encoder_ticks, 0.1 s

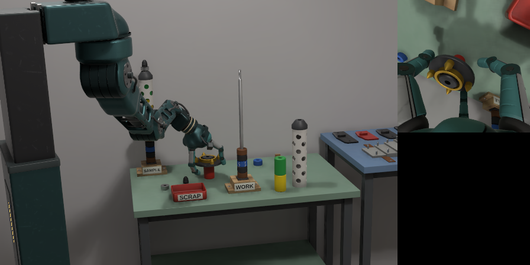R joints -56 49 43 -48 -72 -88, 508 464 58, 25 19 -95, -90 41 -15, 101, tips 0 -70 152, 34 20 151, -58 33 152. Torso joints 572. Base. Camera -251 -1392 721, 36 90 -26, 92 -38 -4
1414,2610,2536,1507,1226,1045,101,0,-70,152,34,20,151,-58,33,152,572,0,0,2048

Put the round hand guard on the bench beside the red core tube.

1414,2609,2538,1507,1225,1045,121,0,-76,152,51,30,152,-67,38,152,572,0,0,2048
